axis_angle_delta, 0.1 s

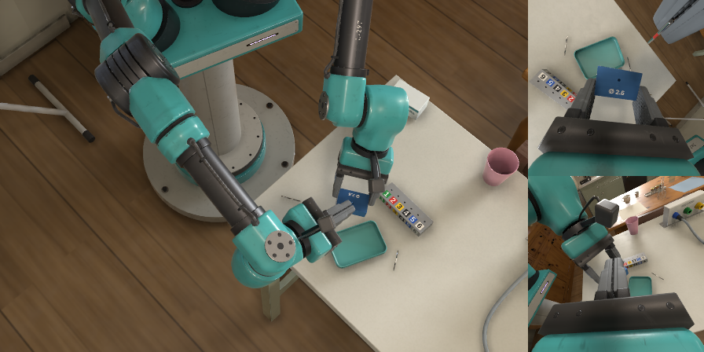R 742 20 203, -17 96 -22, 98 14 -14, 1. L 691 77 131, 33 -37 -87, -60 -79 11, 60. Camera 1121 -281 1350, -40 16 -90, 42 91 -3

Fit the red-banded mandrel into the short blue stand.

right position: -0.8 1.0 -0.3; rotation: 0.51 -0.14 0.85 11.8; gripper: 0.0
left position: 0.5 -0.4 0.0; rotation: -1.00 0.03 0.00 0.5; gripper: 5.0
